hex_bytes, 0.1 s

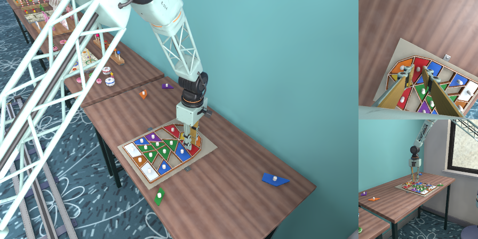R 52 815 765, 0 100 0, -57 0 -82, 30. Base. Camera 863, 0 66 75, 100 0 0

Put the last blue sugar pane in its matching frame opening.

8447F57A5800800800D50800800800
